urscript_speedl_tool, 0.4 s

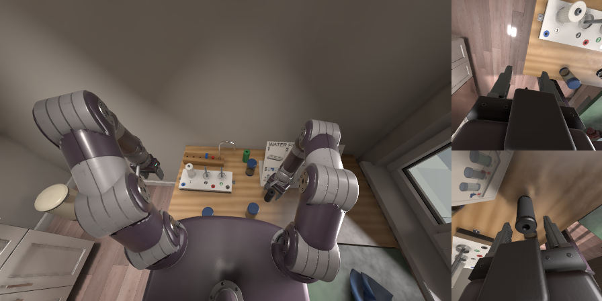R 252 833 325, -13 98 -11, 66 0 -75, 68. L -331 657 337, -1 100 1, 100 1 -7, 60. Base. Camera 938, 0 81 59, 100 0 0

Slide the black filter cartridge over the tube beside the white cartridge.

speedl(in_tool([0.008, 0.002, 0.052, 0.00, 0.00, 0.00]), a=5) # right
rq_move(71) # right
speedl(in_tool([0.000, 0.000, 0.000, 0.00, 0.00, 0.00]), a=5) # left
rq_move(93) # left
set_base([0.000, 0.000, 0.000])
